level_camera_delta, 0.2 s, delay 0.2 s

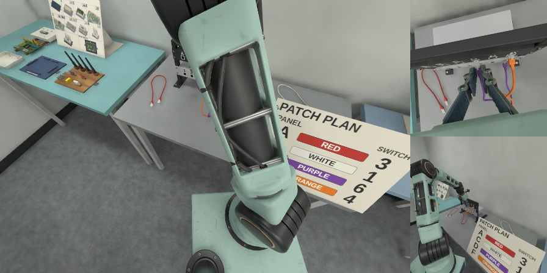R -3 446 641, 7 90 43, 96 6 -29, 12. Base. Camera 642, 0 85 53, 100 0 0

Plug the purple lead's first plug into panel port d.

R500498505490507504488 B500500500
